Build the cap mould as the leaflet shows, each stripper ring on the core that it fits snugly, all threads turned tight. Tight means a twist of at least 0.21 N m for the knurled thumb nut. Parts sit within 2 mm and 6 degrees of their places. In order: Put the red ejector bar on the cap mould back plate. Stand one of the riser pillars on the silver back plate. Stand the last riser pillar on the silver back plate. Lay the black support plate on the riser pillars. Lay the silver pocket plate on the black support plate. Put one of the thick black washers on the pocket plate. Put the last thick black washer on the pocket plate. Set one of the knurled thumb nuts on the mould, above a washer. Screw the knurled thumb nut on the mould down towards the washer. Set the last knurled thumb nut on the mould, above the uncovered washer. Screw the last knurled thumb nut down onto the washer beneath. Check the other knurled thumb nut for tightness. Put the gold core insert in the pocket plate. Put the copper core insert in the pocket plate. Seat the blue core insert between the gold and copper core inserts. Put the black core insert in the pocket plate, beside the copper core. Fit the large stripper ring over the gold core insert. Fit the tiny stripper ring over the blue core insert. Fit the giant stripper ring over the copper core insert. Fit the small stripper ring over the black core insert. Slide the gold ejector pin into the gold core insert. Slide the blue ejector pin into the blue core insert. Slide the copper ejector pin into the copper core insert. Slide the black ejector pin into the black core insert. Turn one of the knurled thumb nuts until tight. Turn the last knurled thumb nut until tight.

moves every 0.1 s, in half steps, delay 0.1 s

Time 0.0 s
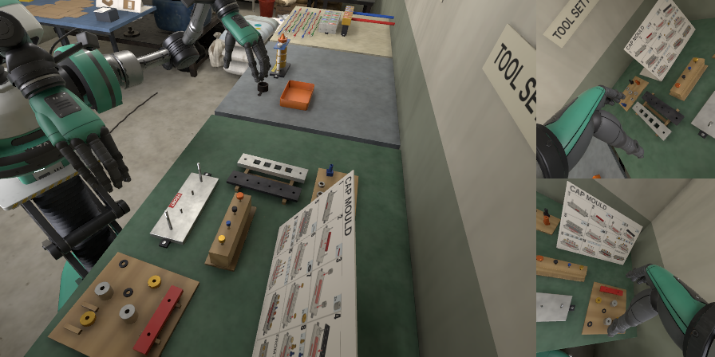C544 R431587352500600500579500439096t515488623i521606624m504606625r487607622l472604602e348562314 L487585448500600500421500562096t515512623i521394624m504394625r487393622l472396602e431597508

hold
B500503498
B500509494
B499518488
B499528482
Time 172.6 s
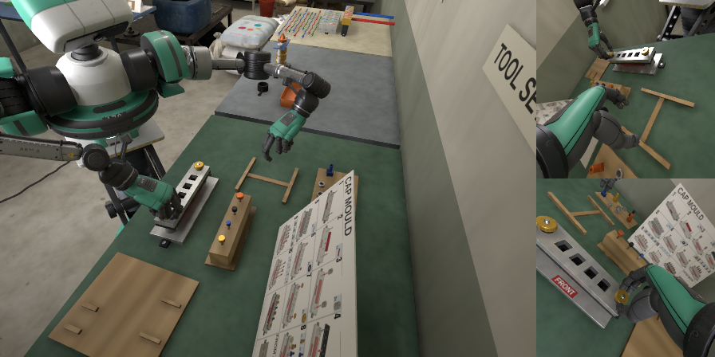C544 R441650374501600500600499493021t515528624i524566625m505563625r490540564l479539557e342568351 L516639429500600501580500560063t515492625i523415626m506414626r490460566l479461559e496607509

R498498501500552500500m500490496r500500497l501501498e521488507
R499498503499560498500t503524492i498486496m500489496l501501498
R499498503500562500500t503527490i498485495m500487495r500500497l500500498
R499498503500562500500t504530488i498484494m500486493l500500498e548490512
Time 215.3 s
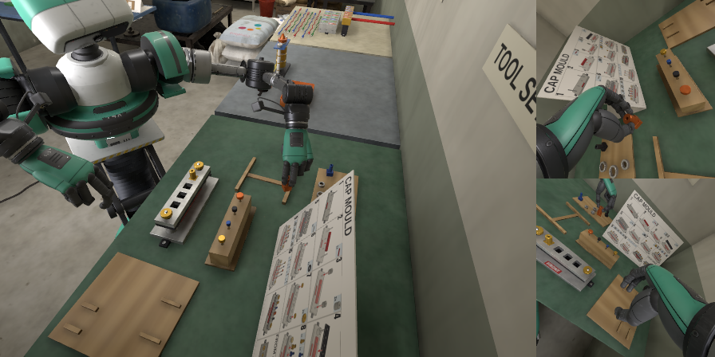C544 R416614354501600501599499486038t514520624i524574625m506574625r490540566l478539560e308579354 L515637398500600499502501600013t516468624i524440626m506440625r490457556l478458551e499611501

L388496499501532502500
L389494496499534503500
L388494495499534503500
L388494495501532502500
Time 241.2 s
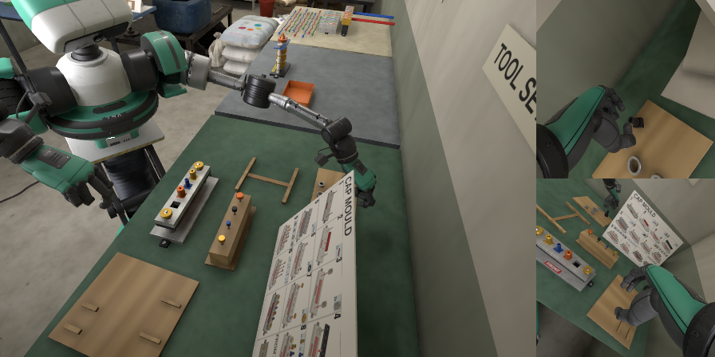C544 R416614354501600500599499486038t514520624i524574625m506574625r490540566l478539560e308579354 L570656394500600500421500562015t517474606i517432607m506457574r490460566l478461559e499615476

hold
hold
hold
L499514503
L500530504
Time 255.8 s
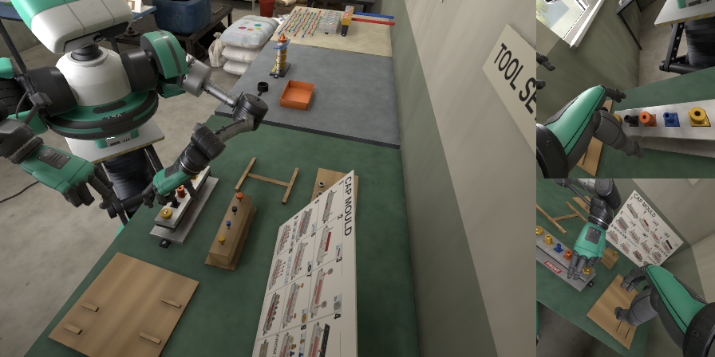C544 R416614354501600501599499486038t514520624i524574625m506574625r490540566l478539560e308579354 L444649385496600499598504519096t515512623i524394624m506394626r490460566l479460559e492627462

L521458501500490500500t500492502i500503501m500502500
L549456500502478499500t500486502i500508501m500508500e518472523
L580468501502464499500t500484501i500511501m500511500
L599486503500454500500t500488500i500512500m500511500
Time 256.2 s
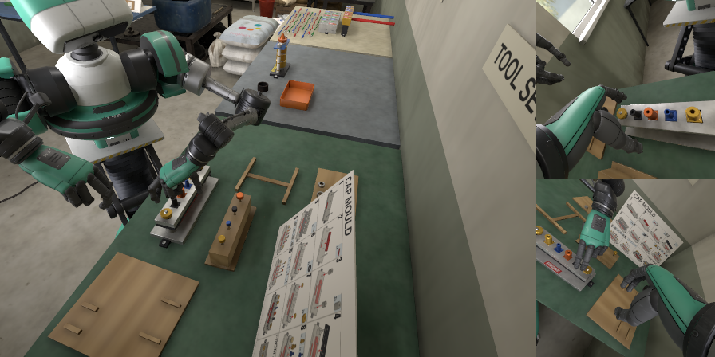C544 R416614353501600501599499486038t514520624i524574625m506574625r490540566l478539560e307579354 L455641385497600499594503535083t515500625i524402626m506401626r490460566l479460559e496622467

L604504503500452500500t500491500i500511500m500511500
L605510504502452499500t499489500i500511500m500512500
L605510506501454497500t500487500i500511500m500512500
L605506509499454498500i500511500m500512500
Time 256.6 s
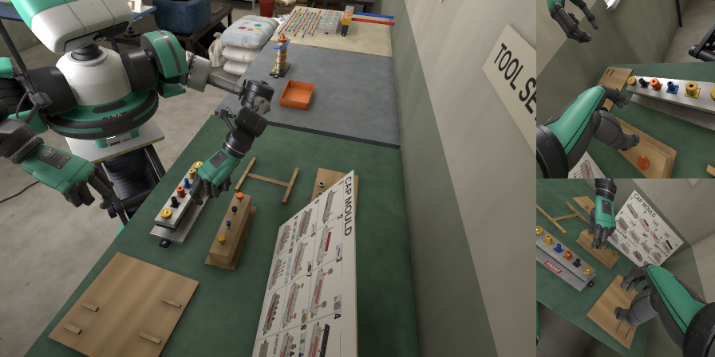C544 R416614354501600501599499486038t514520624i524574625m506574625r490540566l478539560e307579354 L477642386498600498575503566056t515487625i524416626m506416626r490460566l479460559e498620479

L605504511499456498500t500497500i500506500m500507500
L603500514502458499500t500498500i500505500m500505500
L604498516502458499500i500501500e505480533
L603496519502458499500t500494499i500504499m500504499r500500498l500500499e504478531
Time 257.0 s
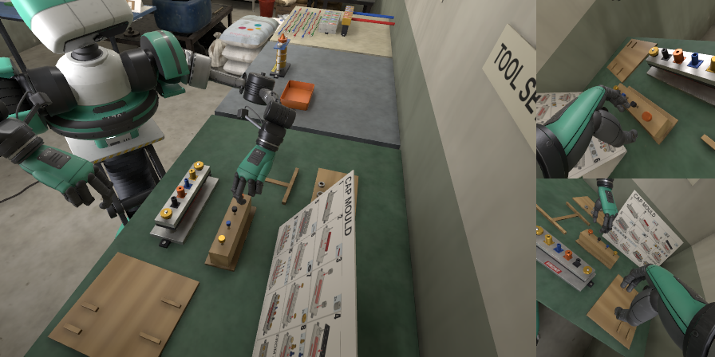C544 R416614354501600501599499486038t514520624i524574625m506574625r490540566l478539560e307579354 L503642390499600498546502589043t515482625i524424626m506424626r490460566l479460559e499617488

L604494521502460499500t500500499i500501500m500501500r499500500l500501500
L604492521499460498500t500496499i500504499m500503499r500500499
L603496523501458497500t500502500i500500501m500501500r500500501
L601500524502458499500
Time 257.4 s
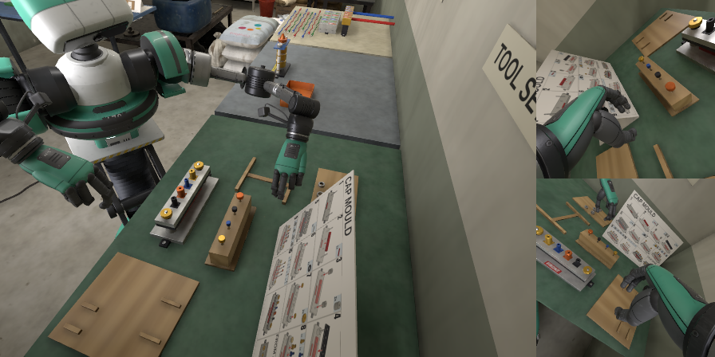C544 R416614354501600501599499486038t514520624i524574625m506574625r490540566l478539560e307579354 L523641395499600499520501598037t515479624i524427625m506426625r490460565l479461559e499614492

L601502524500458500500i500499500m500499500
L603506523499458498500
L601510524501456497500
L600514527502456499500
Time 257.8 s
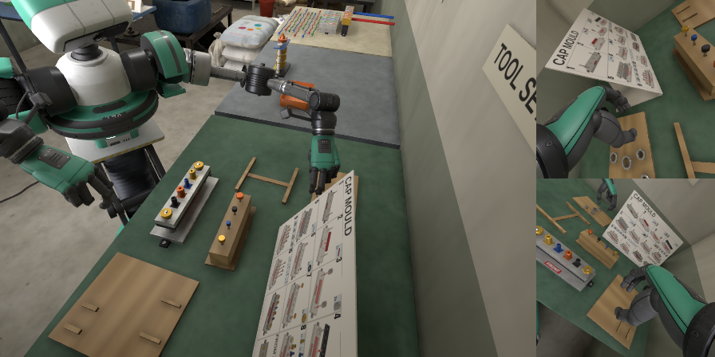C544 R416614354501600501599499486038t514520624i524574625m506574625r490540566l478539560e307579354 L545643400499600499488501599040t515481624i524426625m506425625r490460566l479461559e500613492

L600520527502456499500
L596530524501458497500e503496483
L589540523501460497500
L570548519501468497500
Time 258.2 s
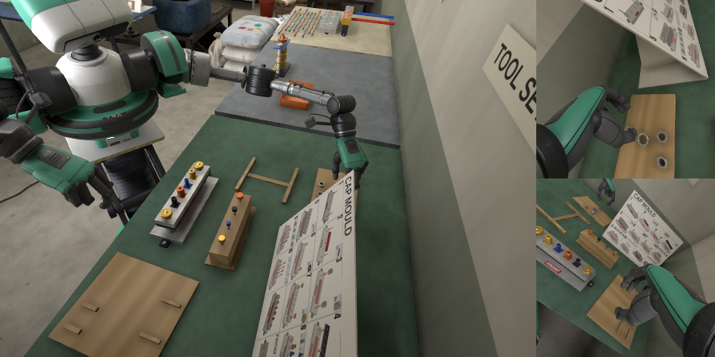C544 R416614354501600501599499486038t514520624i524574625m506574625r490540566l478539560e308579354 L566649406499600499457500590040t515481624i524426625m506425625r490460566l479461559e500613488

L548554512499478498500
L526546507499488498500
L510530502
L502516499502498499500
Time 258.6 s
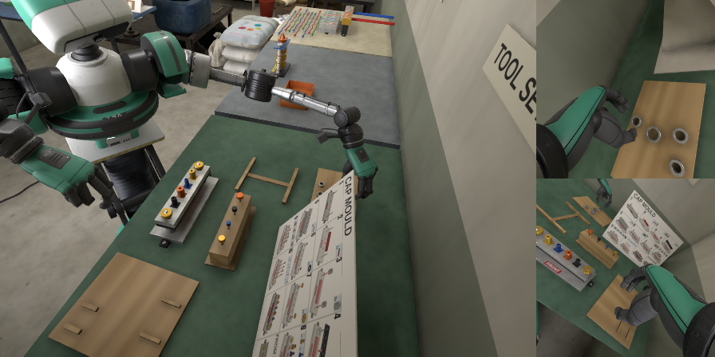C544 R416614354501600501599499486038t514520624i524574625m506574625r490540566l478539560e308579354 L573659408499600499448500585040t515481624i524426625m506425625r490460566l479461559e500616485

hold
L499502498
hold
hold
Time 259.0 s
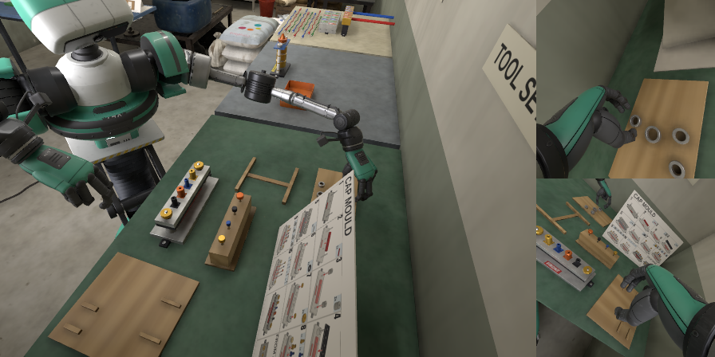C544 R416614354501600501599499486038t514520624i524574625m506574625r490540566l478539560e308579354 L573660408499600500447500585040t515481624i524426625m506425625r490460566l479461559e500616485

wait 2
L498514501
L498528501
L499534498498500501500
L499528498
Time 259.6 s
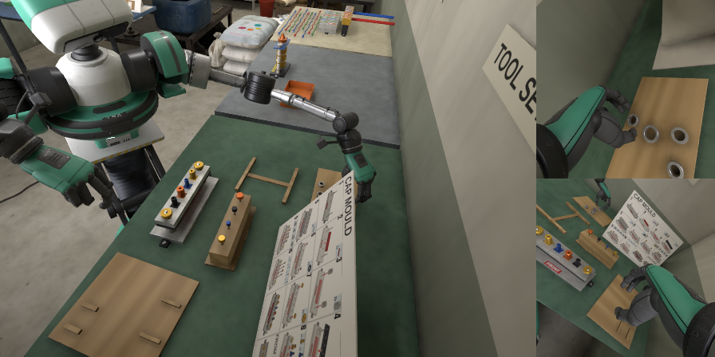C544 R416614354501600501599499486038t514520624i524574625m506574625r490540566l478539560e308579354 L573664408499600500447500585040t515481624i524426625m506425625r490460566l479461559e499618484

L500516500
hold
hold
Lt500498500i500502500m500502500
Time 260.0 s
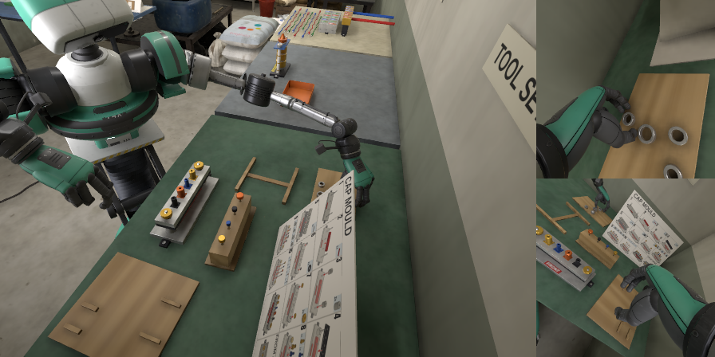C544 R416614354501600501599499486038t514520624i524574625m506574625r490540566l478539560e308579354 L573667408499600499447500585040t515481624i524426625m506425625r490460566l479461559e499618484

Lt500496500i500504500m500504500
Lt500496500m500504500
Lt500496500i500504500m500504500
Lt500497500i500504500m500504500
Lt500497500i500504500m500504500
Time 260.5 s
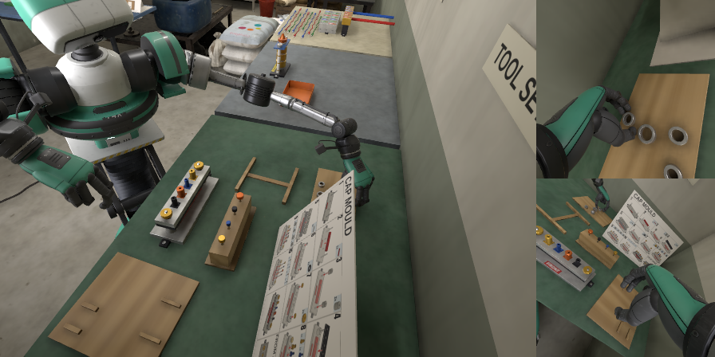C544 R416614354501600501599499486038t514520624i524574625m506574625r490540566l478539560e308579354 L573667408499600499447500585031t515476624i524430625m506430625r490460566l479461559e499618484

Lt500497500i500504500m500504500
Lt500497500i500504500m500504500
Lt500497500i500504500m500504500
Lt500497500i500504500m500504500
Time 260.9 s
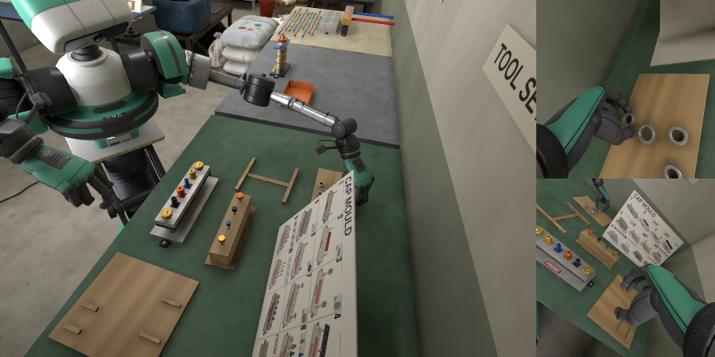C544 R416614354501600501599499486038t514520624i524574625m506574625r490540566l478539560e308579354 L573667408499600499447500585023t515473624i524436625m506435625r490460566l479461559e499618484

Lt500501500i500502500m500499500
Lt500496499m500501499
Lt500491498i499502499m500503499r500499498l500499498
Lt501489498i499503499m500504499r500500497l501500497
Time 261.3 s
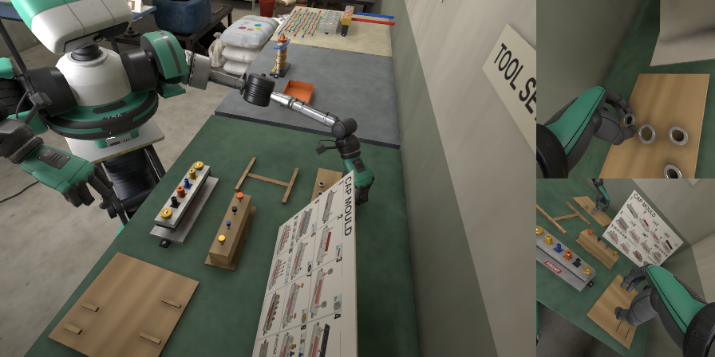C544 R416614354501600501599499486038t514520624i524574625m506574625r490540566l478539560e308579354 L573667408499600499447500585022t515473624i524437625m506436625r490460565l479461559e499618484

Lt501493499l501499497
Lt501493499i500504499m500504499r500500497l501499497
Lr500500497
Lt500492498l500500498
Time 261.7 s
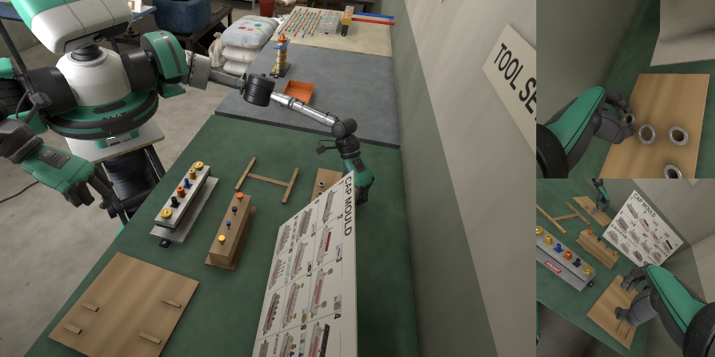C544 R416614354501600501599499486038t514520624i524574625m506574625r490540566l478539560e308579354 L573667408499600499447500585021t516472624i524437625m506436625r490460561l479460555e499618484

Li499504499m500504498r500500497l500500498
L498496501m500505498l500500498
L496476502500502500500t500491498r500499497l500499498
L489456501500506500500l500499498
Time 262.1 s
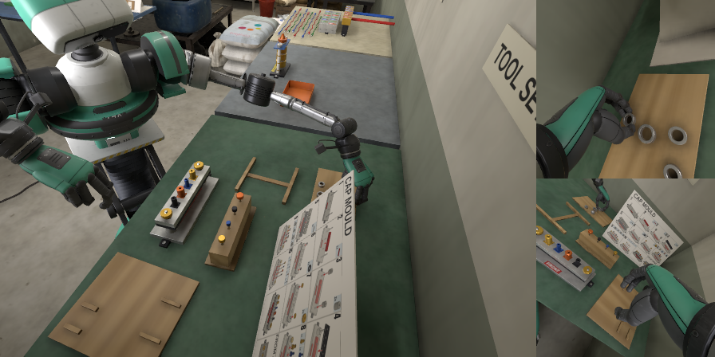C544 R416614354501600501599499486038t514520624i524574625m506574625r490540566l478539560e308579354 L573665408499600499448500585021t515472624i524437625m507436625r490460559l479460553e499618485

L462446499500518500500i499505499
L431448500500532500500t501491498r499499499l500499499
L410466502500542500500t501490497
L399484503500546500500t501489497e495490554
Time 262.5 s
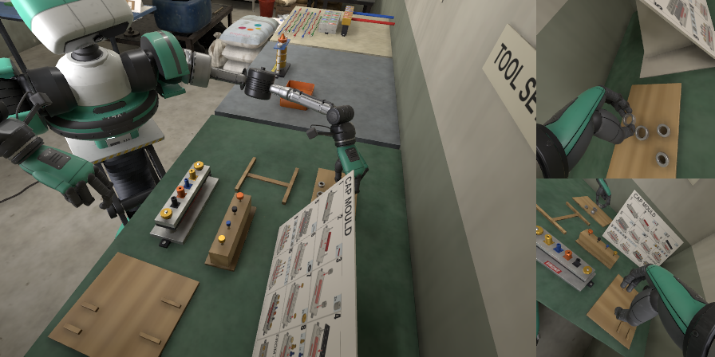C544 R416614354501600501599499486038t514520624i524574625m506574625r490540566l478539560e308579354 L560655408500600499467501594020t515472624i523437626m507436625r490459557l478458551e499616494

L393494504501548502500r500499499e493488550
L393496504499550503500m499506498
L394496505499550503500
L394494507501548502500
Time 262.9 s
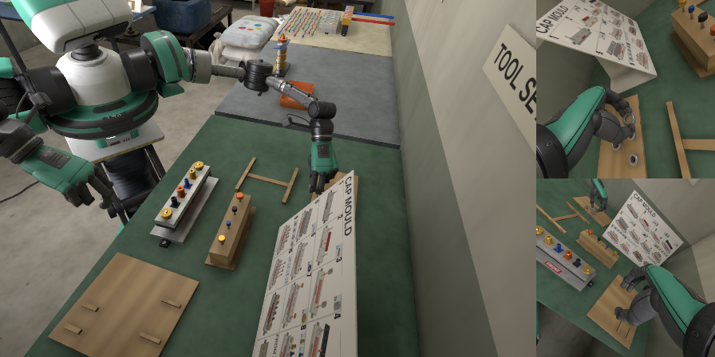C544 R416614354501600501599499486038t514520624i524574625m506574625r490540566l478539560e308579354 L537654408500600499502501600020t515472624i523437626m506436625r490458556l478458551e497613504

L393492508502548504500
L393490510500548504500
L393486510499548503500
L393486510501546502500
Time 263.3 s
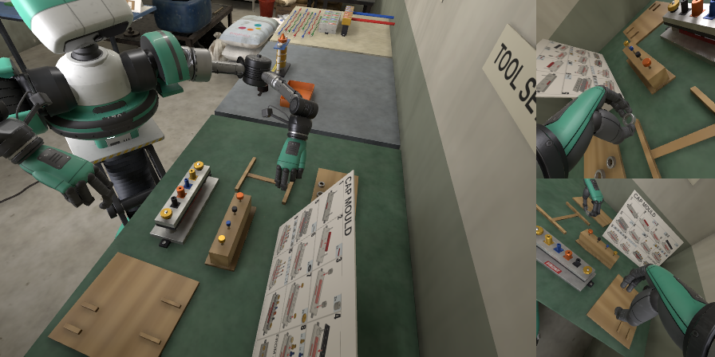C544 R416614354501600501599499486038t514520624i524574625m506574625r490540566l478539560e308579354 L514651410499600500537501593020t515472624i523437626m506436625r490458556l478458551e496611508

L394484512501546502500
L396484511501546502500
L395482509499548503500
L394478507499548503500e505506482
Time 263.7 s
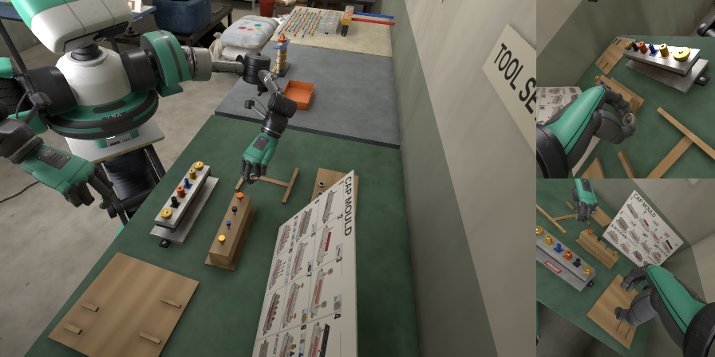C544 R416614354501600501599499486038t514520624i524574625m506574625r490540566l478539560e308579354 L492648412499600500566500575020t515472624i523437626m506436625r490458556l478458551e496612509

L396476506501548502500e507510474
L396474506501550502500
L397472504501550502500
L401470502501548502500
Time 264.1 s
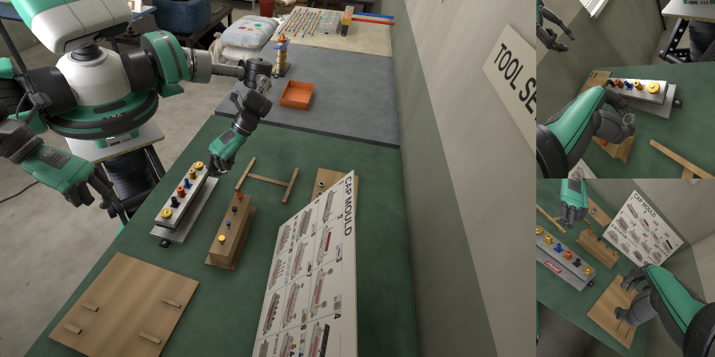C544 R416614354501600501599499486038t514520624i524574625m506574625r490540566l478539560e308579354 L469643413499600501589500546020t515472624i523437626m506436625r490458556l478458551e498615501

L410478502501544502500
L423488502500538500500
L450500502500526500500
L476510501501512502500
